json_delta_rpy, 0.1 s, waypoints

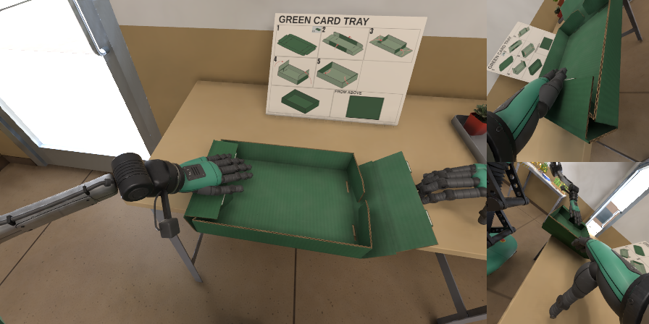R 455 -353 851, -1 35 -94, 0 94 35, 96, tips 15 -29 113, 21 120 115, 4 120 117, -13 119 114, -29 116 94. L 441 154 813, 25 1 -97, -61 78 -15, 29, tips 52 -104 74, 27 -144 97, 4 -153 102, -17 -145 98, -40 -123 85. Base. Head 10 40. Camera 142 14 1281, 66 14 -74, 18 -98 -3

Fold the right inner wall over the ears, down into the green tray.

{"right": {"position": {"x": 1.0, "y": 23.6, "z": 3.7}, "rotation": {"roll": -0.1, "pitch": 0.0, "yaw": 0.0}, "thumb": {"thumb_x": 0.0, "thumb_y": 8.0, "thumb_z": 4.0}, "index": {"index_x": 0.0, "index_y": -7.0, "index_z": 4.0}, "middle": {"middle_x": 0.0, "middle_y": -5.0, "middle_z": 3.0}, "ring": {"ring_x": 0.0, "ring_y": -5.0, "ring_z": 3.0}, "little": {"little_x": 1.0, "little_y": -5.0, "little_z": 4.0}}, "left": {"position": {"x": -2.9, "y": 4.2, "z": -11.4}, "rotation": {"roll": 1.3, "pitch": 0.0, "yaw": -0.5}, "grip": 0.33, "thumb": {"thumb_x": 5.0, "thumb_y": 3.0, "thumb_z": 3.0}, "index": {"index_x": -0.4, "index_y": 0.4, "index_z": -0.1}, "middle": {"middle_x": -0.4, "middle_y": 0.4, "middle_z": 0.2}, "ring": {"ring_x": -1.6, "ring_y": 0.7, "ring_z": 0.7}, "little": {"little_x": 1.1, "little_y": 3.8, "little_z": 3.8}}, "base": {"forward": -0.5, "left": 0.1, "turn_left": 0.0}, "head": {"pan": -0.7, "tilt": -1.0}}
